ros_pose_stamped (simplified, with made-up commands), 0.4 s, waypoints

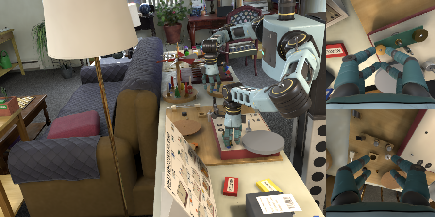R 341 -199 182, 0 0 -100, -35 94 0, 45, tips 18 -30 131, 19 31 131, -19 30 131, -19 -31 131. L 304 200 96, 0 0 -100, -36 -93 0, 17, tips 19 17 130, 19 -16 130, -19 -6 127, -19 6 127. Base. Camera 513 1294 772, 5 -91 -42, -100 -2 -10
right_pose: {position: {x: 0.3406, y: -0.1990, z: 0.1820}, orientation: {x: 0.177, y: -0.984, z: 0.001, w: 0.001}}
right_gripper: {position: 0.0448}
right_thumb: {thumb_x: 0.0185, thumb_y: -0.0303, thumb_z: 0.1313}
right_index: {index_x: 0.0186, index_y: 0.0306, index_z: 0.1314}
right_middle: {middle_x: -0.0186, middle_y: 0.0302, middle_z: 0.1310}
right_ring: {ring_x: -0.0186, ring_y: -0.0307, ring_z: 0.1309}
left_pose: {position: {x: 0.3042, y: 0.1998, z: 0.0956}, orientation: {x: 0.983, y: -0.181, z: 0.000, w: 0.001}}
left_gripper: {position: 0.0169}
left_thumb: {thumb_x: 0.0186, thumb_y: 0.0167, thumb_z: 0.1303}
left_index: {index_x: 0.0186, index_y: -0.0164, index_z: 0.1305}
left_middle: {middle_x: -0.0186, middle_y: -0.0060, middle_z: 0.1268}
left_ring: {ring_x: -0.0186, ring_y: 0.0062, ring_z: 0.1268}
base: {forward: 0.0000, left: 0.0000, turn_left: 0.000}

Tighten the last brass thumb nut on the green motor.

right_pose: {position: {x: 0.3413, y: -0.1987, z: 0.1820}, orientation: {x: 0.177, y: -0.984, z: 0.001, w: 0.001}}
right_gripper: {position: 0.0447}
right_thumb: {thumb_x: 0.0185, thumb_y: -0.0299, thumb_z: 0.1313}
right_index: {index_x: 0.0186, index_y: 0.0302, index_z: 0.1313}
right_middle: {middle_x: -0.0186, middle_y: 0.0302, middle_z: 0.1312}
right_ring: {ring_x: -0.0186, ring_y: -0.0303, ring_z: 0.1313}
left_pose: {position: {x: 0.3198, y: 0.2121, z: 0.0956}, orientation: {x: 0.743, y: -0.669, z: -0.001, w: 0.001}}
left_gripper: {position: 0.0022}
left_thumb: {thumb_x: 0.0185, thumb_y: 0.0064, thumb_z: 0.1265}
left_index: {index_x: 0.0186, index_y: -0.0014, index_z: 0.1235}
left_middle: {middle_x: -0.0186, middle_y: -0.0021, middle_z: 0.1249}
left_ring: {ring_x: -0.0186, ring_y: 0.0017, ring_z: 0.1248}
base: {forward: 0.0001, left: 0.0002, turn_left: 0.000}
